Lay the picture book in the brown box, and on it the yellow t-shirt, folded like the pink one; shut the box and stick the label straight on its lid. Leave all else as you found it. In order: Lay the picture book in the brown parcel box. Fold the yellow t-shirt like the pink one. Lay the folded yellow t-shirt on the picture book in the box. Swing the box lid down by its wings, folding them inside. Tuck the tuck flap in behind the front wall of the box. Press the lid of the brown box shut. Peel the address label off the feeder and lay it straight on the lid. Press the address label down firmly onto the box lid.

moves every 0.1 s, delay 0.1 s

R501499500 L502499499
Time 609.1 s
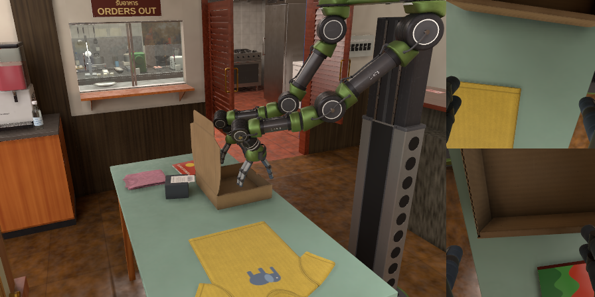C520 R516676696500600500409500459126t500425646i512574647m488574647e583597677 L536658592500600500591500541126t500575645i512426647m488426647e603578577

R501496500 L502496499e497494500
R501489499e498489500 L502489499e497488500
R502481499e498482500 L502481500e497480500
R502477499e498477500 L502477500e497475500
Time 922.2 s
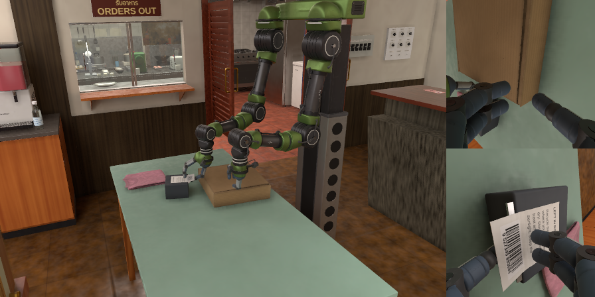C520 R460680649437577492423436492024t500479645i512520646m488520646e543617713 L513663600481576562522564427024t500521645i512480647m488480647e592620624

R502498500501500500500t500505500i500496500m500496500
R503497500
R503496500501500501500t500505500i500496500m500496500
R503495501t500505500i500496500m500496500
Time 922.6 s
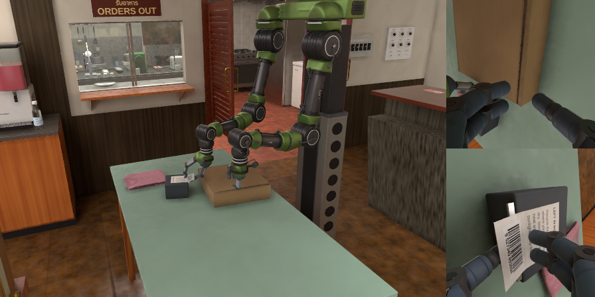C520 R460679649436577493424436491016t500483645i512516646m488516646e543617713 L513663600481576562522564427024t500521645i512480647m488480647e592620624

R503496501t500505500i500496500m500496500
R503496501t500505500i500496500m500496500
R503497501t500505500i500496500m500496500
R503498501t500505500i500496500m500496500
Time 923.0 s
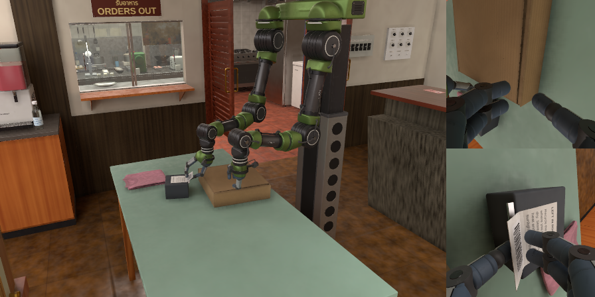C520 R461678649436577493424436491004t500490646i512511646m488511646e544617713 L513663600481576562522565427024t500521645i512480647m488480647e592620624

Rt500505500i500496500m500496500
R502500501t500504500i500496500m500496500
Rt500503500i500495500m500496500
Rt500502499i500499499m500499499
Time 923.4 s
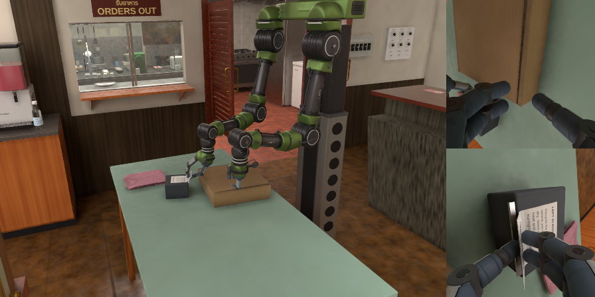C520 R462678649436577493424436491000t500493646i512509647m488509647e544617713 L513663600481576562522565427024t500521645i512480647m488480647e592620624

Rt500506497i500496498m500496498
Rt500510495i500494497m500494497
R501499501t500511495i500492497m500492497
hold
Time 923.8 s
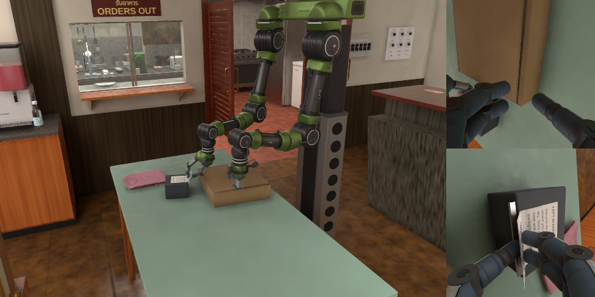C520 R462678649436576493424436491000t500494645i512508646m488508646e544617713 L513663600481576562522564427024t500521645i512480647m488480647e592620624

hold
hold
hold
R501498501
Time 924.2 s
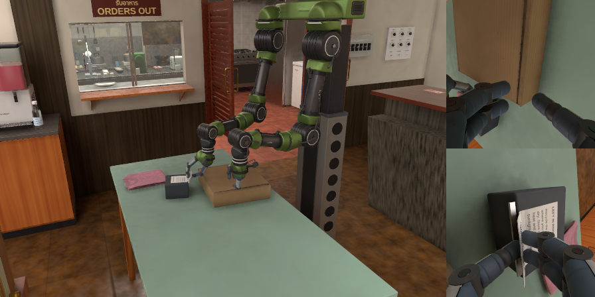C520 R462678649436576493424436491000t500495645i512508646m488508646e544617713 L513663600481576562522564427024t500521645i512480647m488480647e592620624

R500497501
R500495501
R499494501
R499494501
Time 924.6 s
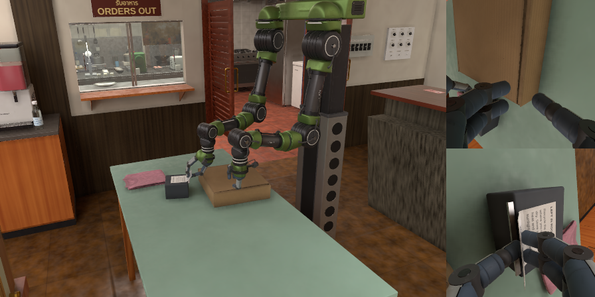C520 R461677649436576493424436491000t500495645i512508646m488508646e544617713 L513663600481576562522565427024t500521645i512480647m488480647e592620624

R498493501
R498493501
R498492501
R498493501
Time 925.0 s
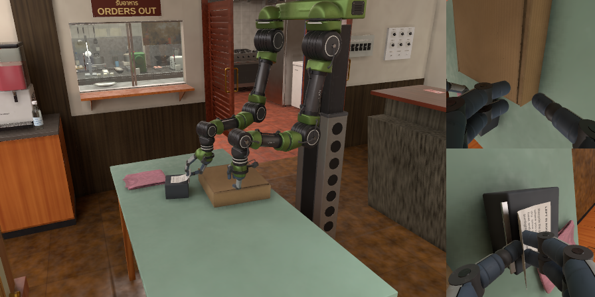C520 R461674649436577493424436491000t500495645i512508646m488508646e543617713 L513663600481576562522565427024t500521645i512480647m488480647e592620624

R498493501
R498493501t500508496i500492496m500492496
R498493500
R498493500
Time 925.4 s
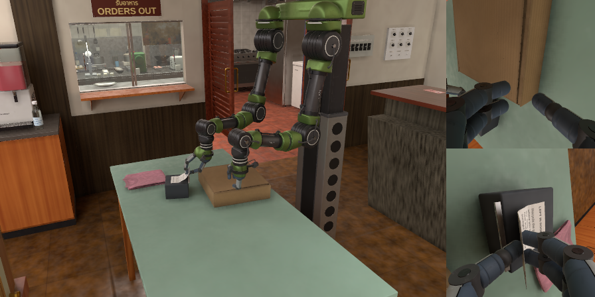C520 R460673649436577493424436491000t500495645i512508646m488508646e543617713 L513663600481576562522565427024t500521645i512480647m488480647e592620624

R498492501
R498492501
R498492500
R498492500
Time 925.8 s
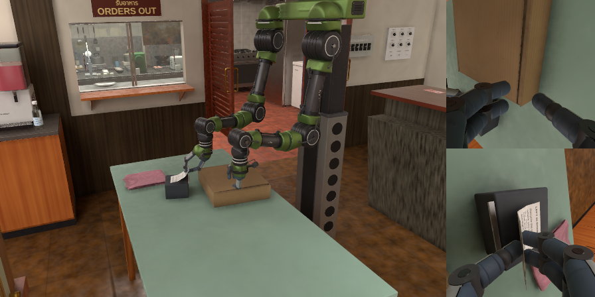C520 R459670649436577493424436491000t500495645i512508646m488508646e542616712 L513663600481576562522564427024t500521645i512480647m488480647e592620624

R498492500
R498493500
R498493500
R498493501
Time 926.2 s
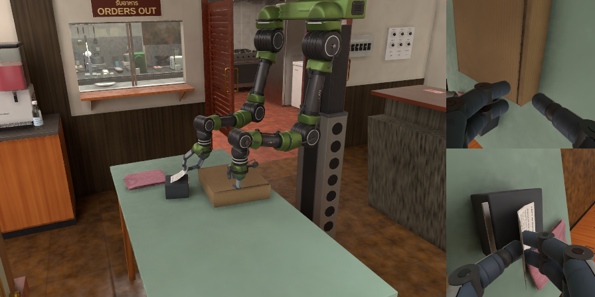C520 R458668648436577493424436491000t500495645i512508646m488508646e542616712 L513663600481576562522565427024t500521645i512480647m488480647e592620624

R499493501
R499493501
R498492501
R498492501
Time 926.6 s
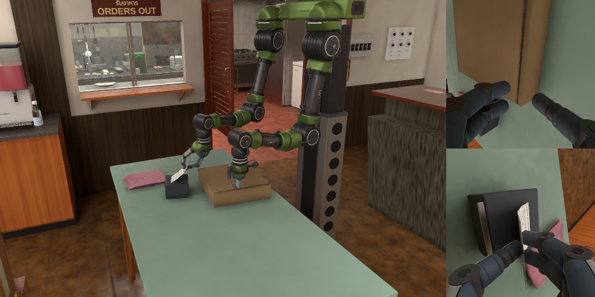C520 R457666648436577493424436491000t500495645i512508646m488508646e541616711 L513663600481576562522564427024t500521645i512480647m488480647e592620624

R498493501
R499494500
R499494500
R499494501
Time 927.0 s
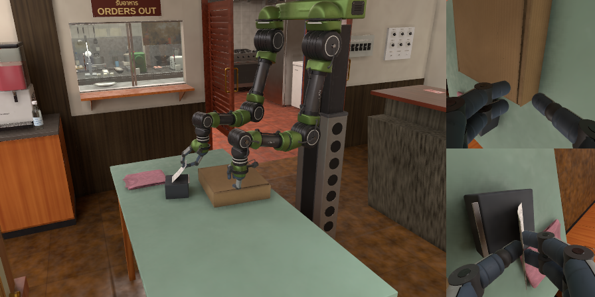C520 R456663648436577493424436491000t500495645i512508646m488508646e540616711 L513663600481576562522564427024t500521645i512480647m488480647e592620624

R499495501
hold
hold
hold
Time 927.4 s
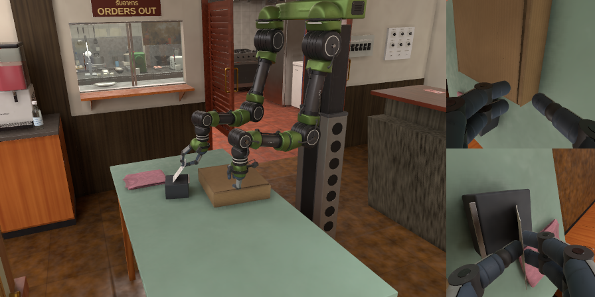C520 R456662648436577493424436491000t500495645i512508646m488508646e540616711 L513663600481576562522564427024t500521645i512480647m488480647e592620624

R503494501
R505490502
R512486503
R519487504
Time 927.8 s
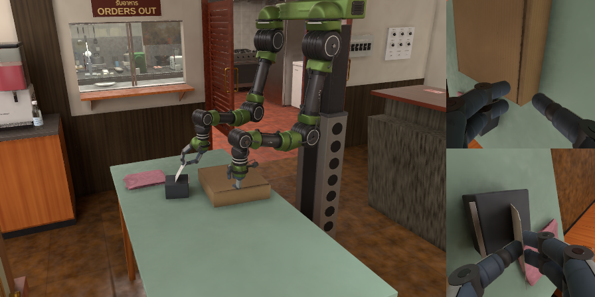C520 R458659649436576493424436491000t500495645i512508646m488508646e541616711 L513663600481576562522565427024t500521645i512480647m488480647e592620624

R526490505500499501500
R531493506500497501500
R534496507499496502500
R534498507499496502500
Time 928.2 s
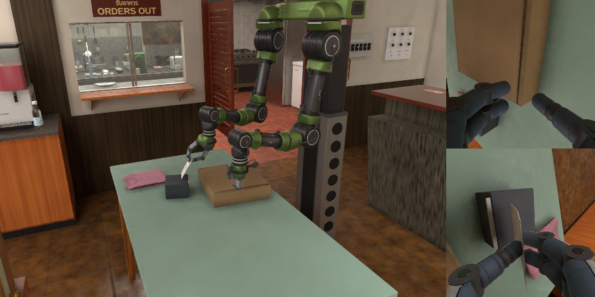C520 R468657651435576491425434489000t500495645i512508646m488508646e547618716 L513663600481576562522565427024t500521645i512480647m488480647e592620624

R535499507499497502500
R534499506500497502500
R535499506500497502500
R534499506500497502500
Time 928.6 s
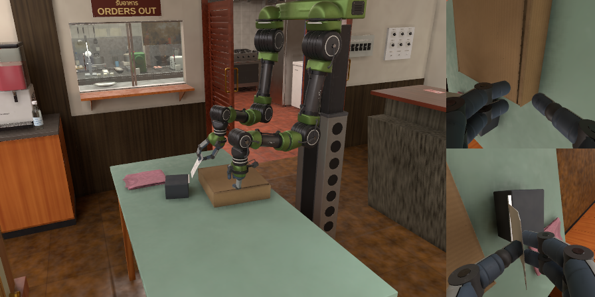C520 R479657652434574488427433487000t500495645i512508646m488508646e555621723 L513663600481576562522565427024t500521645i512480647m488480647e592620624

R535500506499497501500
R535500506499496501500
R535501506500496501500
R534503506500496501500
